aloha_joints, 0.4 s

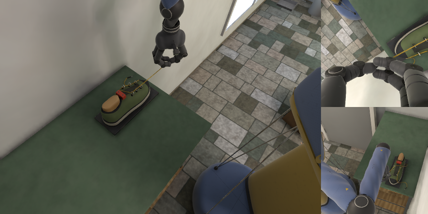R joints 108 62 -124 129 -78 -4 141, 537 -404 181, -6 -9 -99, 97 22 -8, 0, tips 0 -8 158, 15 6 159, -15 7 160. Torso joints 823. Base. Camera 585 218 792, -2 -54 -84, -100 -4 5
[1.891, 1.078, -2.159, 2.244, -1.354, -0.062, 2.468, 0.00, 0.000, -0.008, 0.158, 0.015, 0.006, 0.159, -0.015, 0.007, 0.160, 0.823, 0.000, 0.000, 0.000]

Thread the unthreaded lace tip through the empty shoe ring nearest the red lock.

[1.938, 1.145, -2.118, 2.256, -1.368, -0.018, 2.418, 0.00, 0.000, -0.006, 0.156, 0.015, 0.004, 0.158, -0.015, 0.005, 0.159, 0.823, 0.000, 0.000, 0.001]
